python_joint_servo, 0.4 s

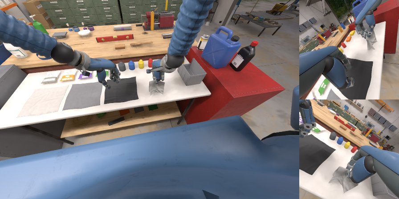R joints 138 -7 9 125 17 28 -7, 621 -171 949, 4 0 -100, 100 -1 4, 0, tips 28 69 195, 37 93 200, 7 87 197, -22 86 193. L joints 132 22 21 114 22 3 -76, 638 149 971, 1 0 -100, -71 71 0, 43, tips 27 -41 198, 37 -109 200, 7 -109 200, -22 -110 194. Torso joints 320. Camera 92 -13 1474, 57 -11 -81, -19 -98 0
right.servo_j([2.409, -0.122, 0.160, 2.190, 0.305, 0.494, -0.122])
right.gripper.move(0.000)
right.move_thumb(0.028, 0.069, 0.195)
right.move_index(0.037, 0.093, 0.200)
right.move_middle(0.007, 0.087, 0.197)
right.move_ring(-0.022, 0.086, 0.193)
left.servo_j([2.307, 0.389, 0.363, 1.981, 0.379, 0.048, -1.319])
left.gripper.move(0.043)
left.move_thumb(0.027, -0.041, 0.198)
left.move_index(0.037, -0.109, 0.200)
left.move_middle(0.007, -0.109, 0.200)
left.move_ring(-0.022, -0.110, 0.194)
torso.move(0.320)

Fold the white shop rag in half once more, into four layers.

right.servo_j([2.328, -0.174, 0.074, 1.918, 0.343, 0.070, -0.156])
right.move_thumb(0.029, 0.084, 0.190)
right.move_index(0.036, 0.076, 0.194)
right.move_middle(0.008, 0.085, 0.196)
left.servo_j([2.306, 0.389, 0.364, 1.981, 0.378, 0.050, -1.320])
left.gripper.move(0.042)
left.move_middle(0.007, -0.110, 0.199)
